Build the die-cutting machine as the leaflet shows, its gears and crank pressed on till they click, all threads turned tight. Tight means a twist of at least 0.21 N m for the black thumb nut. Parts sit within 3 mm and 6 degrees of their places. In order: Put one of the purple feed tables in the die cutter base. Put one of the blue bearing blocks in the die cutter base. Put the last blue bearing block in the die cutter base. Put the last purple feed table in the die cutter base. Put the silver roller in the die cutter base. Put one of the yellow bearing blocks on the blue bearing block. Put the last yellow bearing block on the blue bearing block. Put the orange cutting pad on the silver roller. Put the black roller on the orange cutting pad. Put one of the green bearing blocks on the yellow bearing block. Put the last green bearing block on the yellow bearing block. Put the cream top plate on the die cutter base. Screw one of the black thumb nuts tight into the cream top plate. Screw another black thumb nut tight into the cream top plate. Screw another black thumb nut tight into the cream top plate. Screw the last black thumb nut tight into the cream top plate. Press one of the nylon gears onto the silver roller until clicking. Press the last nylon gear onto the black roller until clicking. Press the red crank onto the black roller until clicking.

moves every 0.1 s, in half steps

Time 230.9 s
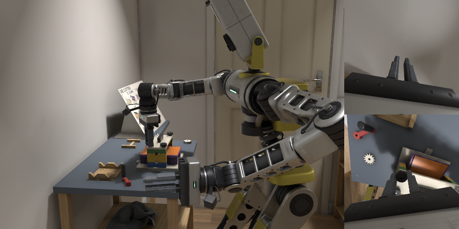C512 R473603582501600500473500596026e497559649 L481586450401500486500400500013e586545426

R499502502500622500500
R499502502500622500500
R500502500500622500500
R500502500500622500500
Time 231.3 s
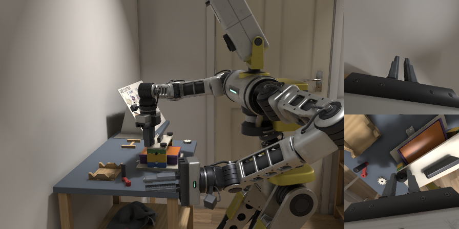C512 R473603582500600500558500581026e497559649 L481586450401500486500400500013e586545426

R500502500500622500500
R500502500500622500500
R500502500500612500500
R500502500500572500500
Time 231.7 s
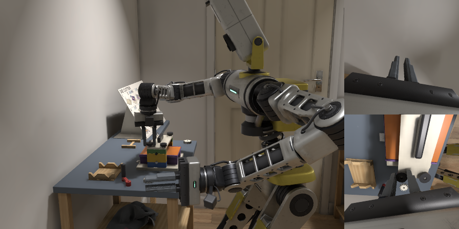C512 R473603582500600500600500507026e497561649 L481586450401500486500400500013e586545426

hold
hold
hold
R500502500500450500510
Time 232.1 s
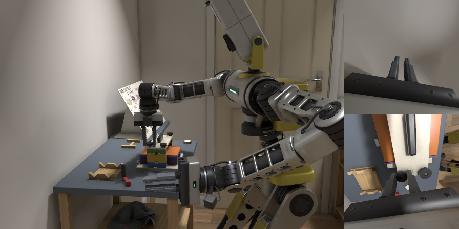C512 R473603582500600500600500496026e497562649 L481586450401500486500400500013e586545426

R500502500500400500507
R500500500500380500500
R498498499500380500500
R498498499500378500500
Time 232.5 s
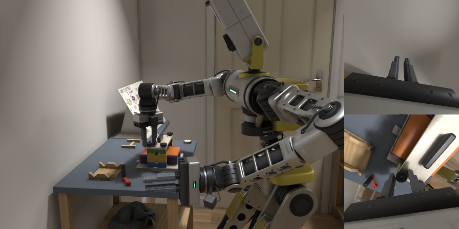C512 R473603582500600500573500568033e497561649 L481586450401500486500400500013e586545426

R500500500500378500500
R500500500500378500500
R500500500500378500500e497484500
R498500499500378500500
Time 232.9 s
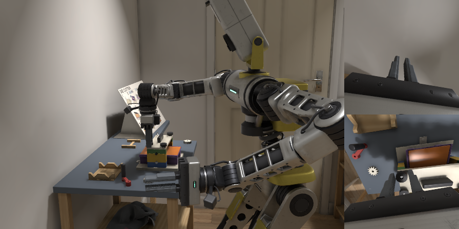C512 R473603582501600500492500600033e497559649 L481586450401500486500400500013e586545426

R500500500500380500500
R500500500500380500500
R500500500500378500500
R500500500500378500500
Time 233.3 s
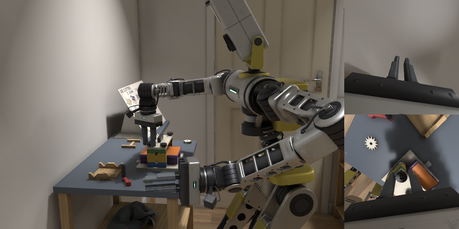C512 R473603582500600501417500556033e496557649 L481586450401500486500400500013e586545426

R500500500498378499500
R500500500498378499500
R500500500500378500500
R500500500500380500500
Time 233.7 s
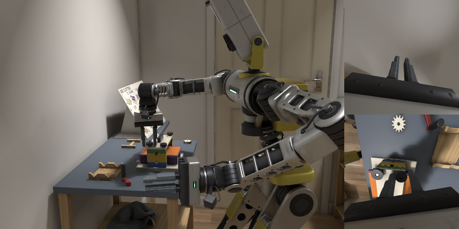C512 R473603582500600500405500470033e496556649 L481586450401500486500400500013e586545426

R500500500500380500500
R502500501500378500500
R502500501500378500500
R500500500500378500500
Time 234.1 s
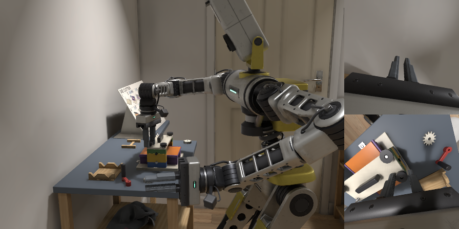C512 R473603582500600500463500407033e497556650 L481586450401500486500400500013e586545426

R500500500500378500500e500490503
R500500500500378500500
R500500500500380500500
R500500500500380500500
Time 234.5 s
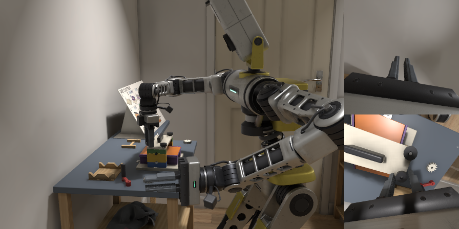C512 R473603582499600500550500413033e497554650 L481586450401500486500400500013e586545426

R499500502500386500500
R500500500500428500500
R500500500500474500500
hold
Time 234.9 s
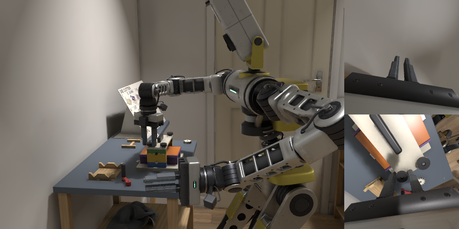C512 R473603582500600499588500452033e497554650 L481586450401500486500400500013e586545426

R500500500500500500500
hold
R500500500500508500467
R500500500500550500500
R500500500500594500500
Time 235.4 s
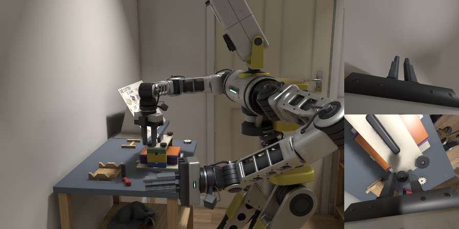C512 R473603582500600499579500439033e497554650 L481586450401500486500400500013e586545426

R500500500500616500500
R500500500500622500500e498498496
R500500500500622500500
R500500500500622500500
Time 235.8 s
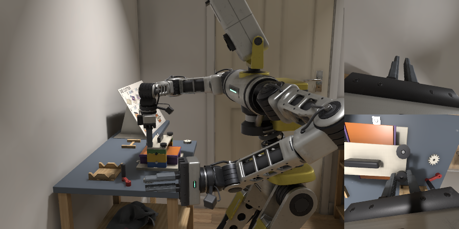C512 R473603582499600500504500400026e497554650 L481586450401500486500400500013e585545426

R500500500500622500500
R500500500500622500500
R500500500500622500500
R500500500500622500500
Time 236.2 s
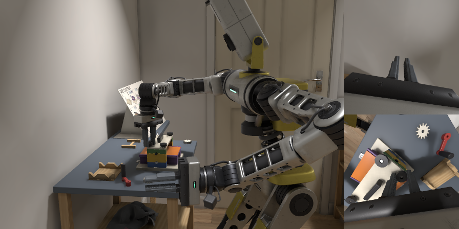C512 R473603582500600500425500434026e497556649 L481586450401500486500400500013e585545426

R500500500500622500500
R498500499500622500500e498500499
R498500499500620500500
R498500499500620500500
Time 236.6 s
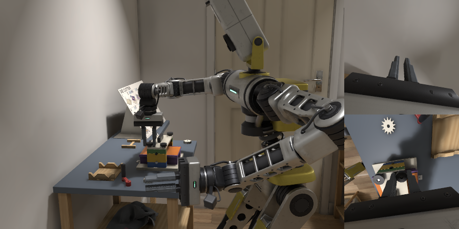C512 R473603582500600501402500518026e496557649 L481586450401500486500400500013e586545426

R498500499500622500500
R497500500500622500500
R497500500500622500500
R497500500500622500500
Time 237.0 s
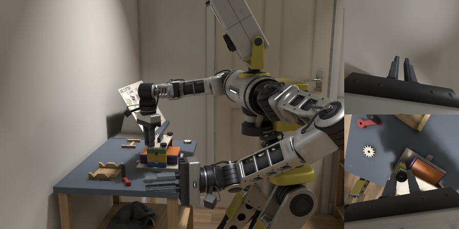C512 R473603582501600500452500588026e497558649 L482586450401500486500400500013e586545426

R497500500500622500500
R497500500500622500500
R497500500500622500500
R499500502500622500500e502502501
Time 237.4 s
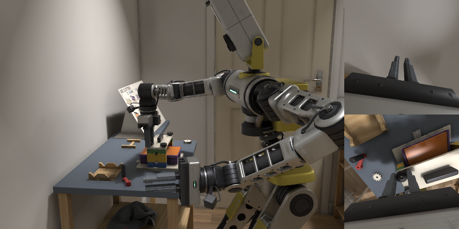C512 R473603582501600500539500592026e497560649 L481586450401500486500400500013e586545426

R499500502500622500500
R499502502500622500500
R499502502500622500500
R499502502500614500500
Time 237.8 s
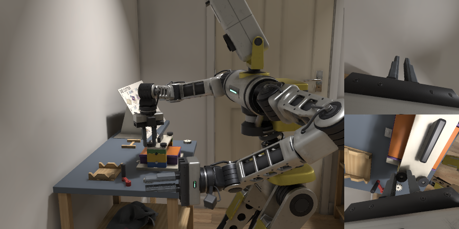C512 R473603582500600499596500527026e497561649 L481586450401500486500400500013e586545426

R499500502500572500500
R499500502500528500500
hold
hold
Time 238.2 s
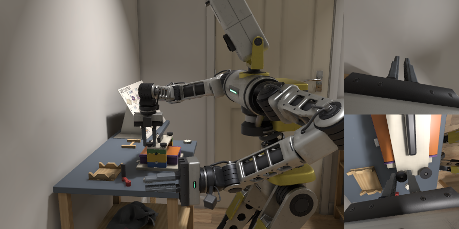C512 R473603582500600499600500495026e497562649 L481586450401500486500400500013e586545426

R499500502500450500510
R499500502500400500507
R500502500500378500500
R500502500500378500500
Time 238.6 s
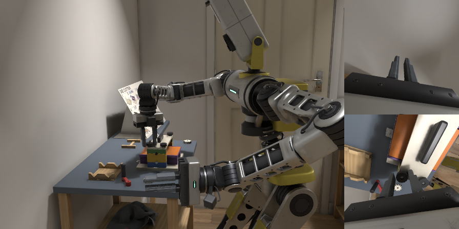C512 R473604582501600499586500550033e497561649 L481586450401500486500400500013e586545426

R500500500500378500500
R500498500500378500500e497486500
R500500500500378500500
R500500500499378502500
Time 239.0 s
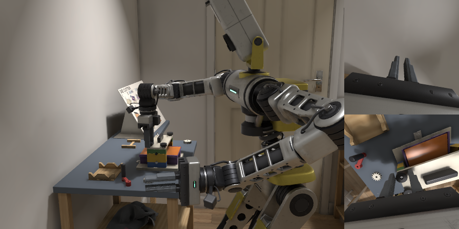C512 R473604582501600500514500599033e497559649 L481586450401500486500400500013e586545426

R500500500499378502500
R500500500500378500500
R500500500500378500500
R501500498500380500500
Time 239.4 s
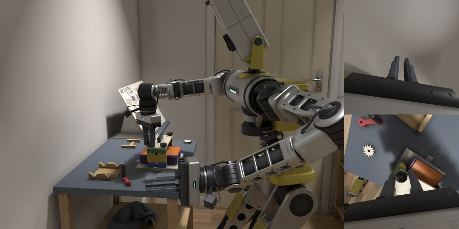C512 R473604582500600500431500573033e497558649 L481586450401500486500400500013e586545426

R500500500500380500500
R500500500500378500500
R500500500500378500500
R501500498500378500500e499488502
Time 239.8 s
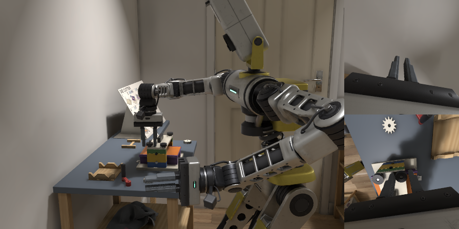C512 R473604582500600501400500492033e497557649 L481586450401500486500400500013e586545426

R500500500500378500500
R500500500500378500500
R500500500500378500500
R500500500500378500500
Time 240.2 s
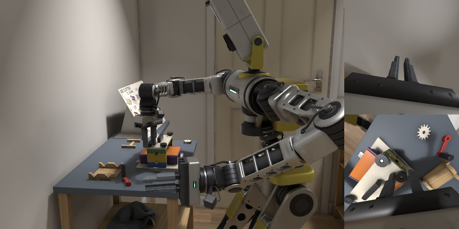C512 R473604582499600500444500417033e497555650 L481586450401500486500400500013e586545426

R500500500500380500500
R502500501500380500500
R500500503500378500500
R499500502500378500500
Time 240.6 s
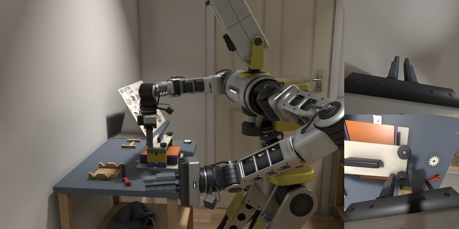C512 R473604582499600499530500404033e497555650 L481586450401500486500400500013e586545426

R498500499500378500500
R500500500500386500500
R500498500500428500500
R500498500502474501500
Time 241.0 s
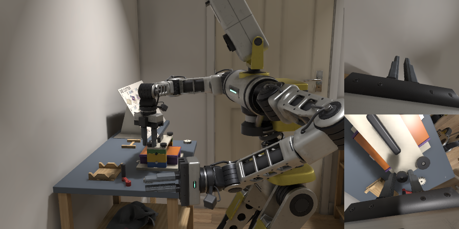C512 R473604582500600499587499450033e497554650 L481586450401500486500400500013e586545426

hold
R500502500500500500500
hold
hold
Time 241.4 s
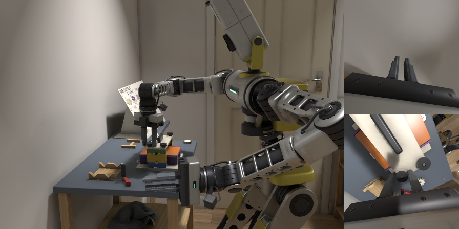C512 R473604582500600500588500452033e497554650 L481586450401500486500400500013e586545426

R500500500500550500467e500494503
R500500500500600500500
R501500498500620500500
R500500500500622500500
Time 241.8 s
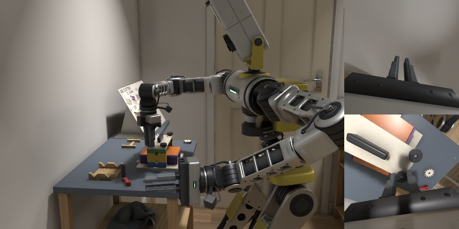C512 R473604582500600500548500412025e497554650 L481586450401500486500400500013e586545426

R500500500500622500500
R500500500500622500500
R500500500500622500500
R500500500500622500500
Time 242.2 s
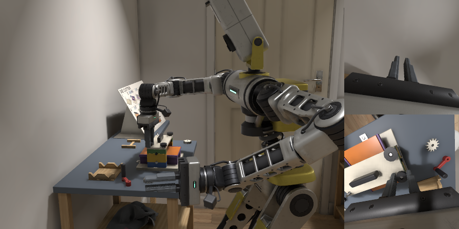C512 R473604582499600500461500408025e497555650 L481586450401500486500400500013e586545426

R500500500500622500500
R500500500500622500500e500500500
R500500500500622500500
R500500500500622500500
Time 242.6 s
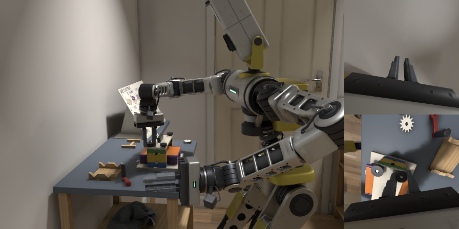C512 R473604582500600501404500473025e497556649 L481586450401500486500400500013e586545426

R499500502500622500500
R499500502500622500500
R499500502500622500500
R499500502500622500500
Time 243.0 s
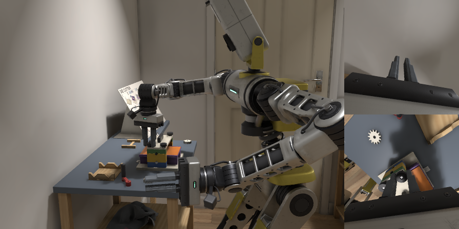C512 R473604582500600501419500559025e497558649 L481586450401500486500400500013e586545426

R499500502500622500500
R499500502500622500500e502500504
R499500502500622500500
R499500502500622500500
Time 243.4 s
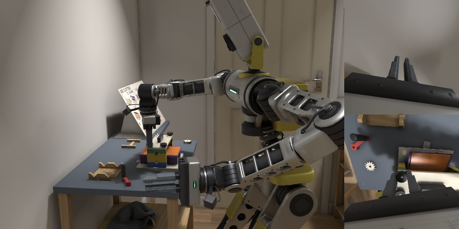C512 R473604582501600500495500600025e497559649 L481586450401500486500400500013e586545426

R499500502500622500500
R499500502500622500500
R499500502500622500500
R499500502500622500500
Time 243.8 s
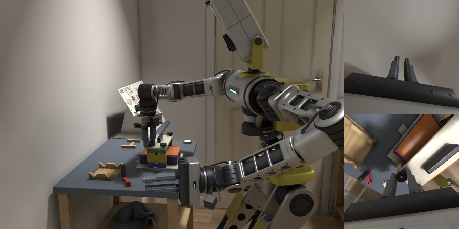C512 R473604582501600500575500566025e497561649 L481586450401500486500400500013e586545426

R499500502500622500500
R499500502500614500500
R499500502500572500500
R499500502500528500500
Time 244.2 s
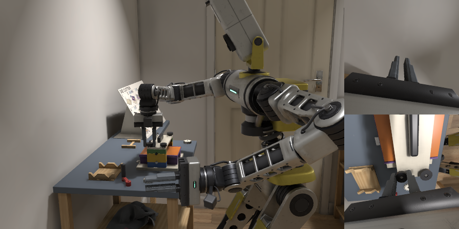C512 R473604582500600499600500497025e498562649 L481586450401500486500400500013e586545426

hold
hold
R499500502500452500510
R499500502500406500508
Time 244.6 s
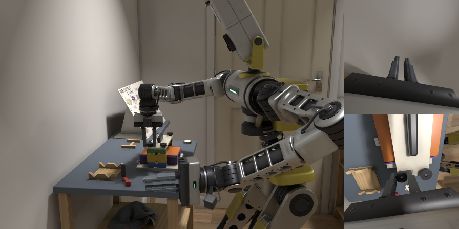C512 R473604582500600499600500507035e498562649 L481586450401500486500400500013e586545426

R500500500500386500500
R501500498500386500500e497486500
R500500500500386500500
R498498499500386500500
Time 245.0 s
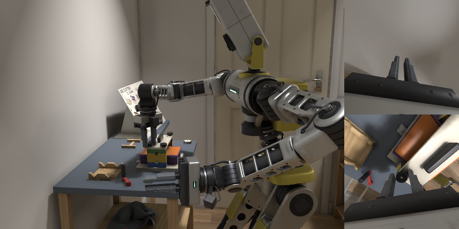C512 R473604582501600500562500579033e497560649 L481586450401500486500400500013e586545426

R498500499500386500500
R500500500500386500500
R500500500500386500500
R500500500500386500500
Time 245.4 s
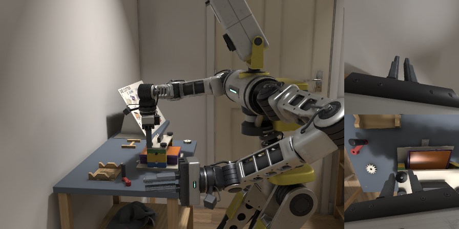C512 R473604582501600500482500598033e497559649 L481586450401500486500400500013e586545426

R500500500500386500500
R500500500500386500500
R500500500500386500500
R501500498498386499500
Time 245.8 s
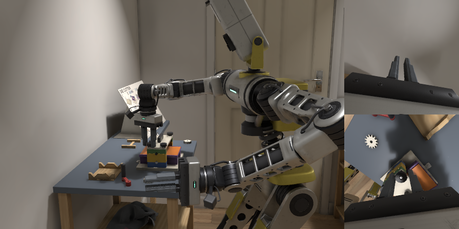C512 R473604582500600501415500552033e496558649 L481586450401500486500400500013e586545426

R501500498498386499500
R500500500500386500500
R500500500500386500500e499488502
R500500500500394500500
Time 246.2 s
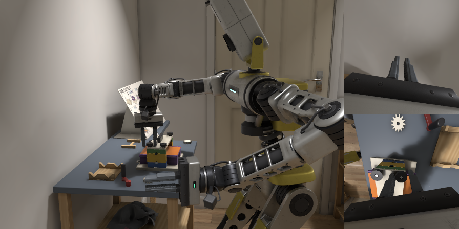C512 R473604582500600501404500471033e496556649 L481586450401500486500400500013e586545426

R500500500500434500500
R500500500500476500500
hold
hold
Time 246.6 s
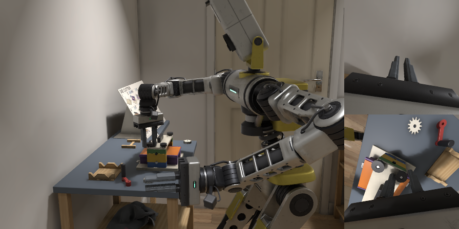C512 R473604582500600501417500445033e496556649 L481586450401500486500400500013e586545426

R500500500500548500467
R500500500500596500500
R500500500500616500500
R498500499499618502500
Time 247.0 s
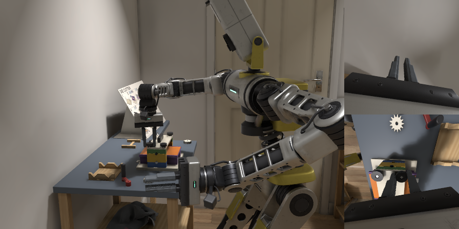C512 R473604582500600501400501497027e496557649 L481586450401500486500400500013e586545426

R498500499499618502500
R497500500500618500500
R497500500500618500500
R497500500502618501500e500502500
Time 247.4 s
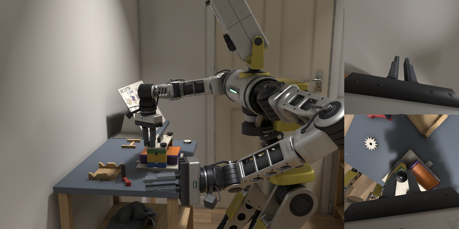C512 R473604582501600500433500574027e497559649 L482586450401500486500400500013e586545426

R497500500502616501500
R497500500502616501500
R499500502502618501500
R499500502502618501500
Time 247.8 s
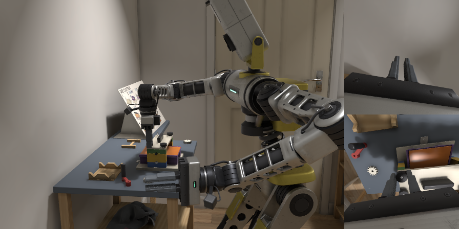C512 R473604582501600499513500599027e497560649 L481586450401500486500400500013e586545426

R499500502500618500500
R499500502500610500500e500500500
R499500502500570500500
hold
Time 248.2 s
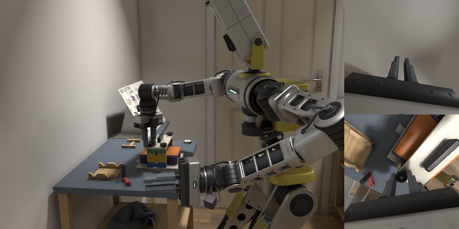C512 R473604582500600499575500566027e497560649 L481586450401500486500400500013e586545426

R499500502501504498500
hold
hold
R499500502500546500500
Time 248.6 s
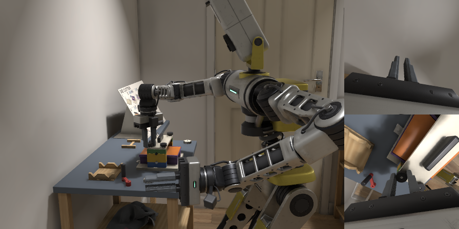C512 R473604582500600499579500561027e497560649 L481586450401500486500400500013e586545426

R499500502500586500500
R499500502501566498500
hold
hold
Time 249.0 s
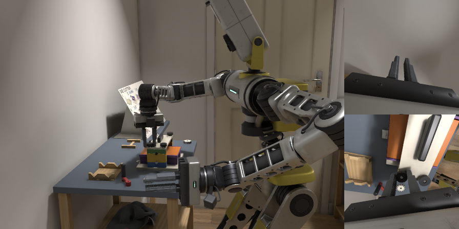C512 R473604582500600499596500528027e497561649 L481586450401500486500400500013e586545426

R499500502500502500500
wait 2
R499500502500516500500
R499500502500528500500
R499500502500522500500
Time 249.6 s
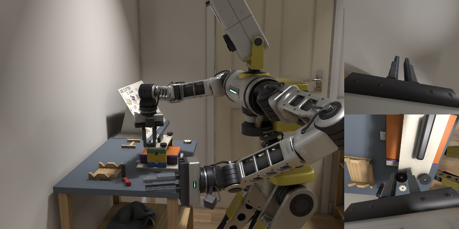C512 R473604582500600499598500519027e497562649 L481586450401500486500400500013e586545426

hold
hold
R499500502500502500523
hold
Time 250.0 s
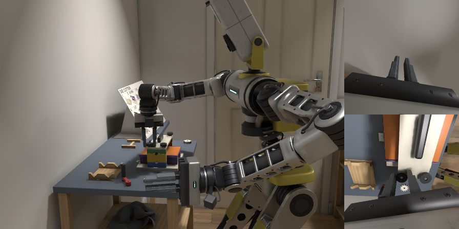C512 R473604582500600499599500515041e498562649 L481586450401500486500400500013e586545426

hold
hold
R501496498
R500482500
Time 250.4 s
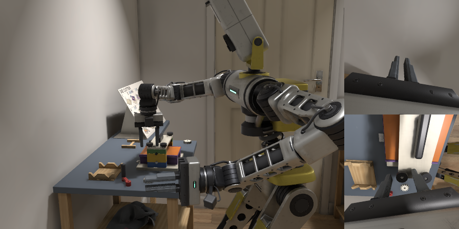C512 R473604582500600499599500515050e497561649 L481586450401500486500400500013e586545426

R500462503
R500444513500490500500e498466506
R499440530501476498500e507452524
R495464560501452498500e526460547
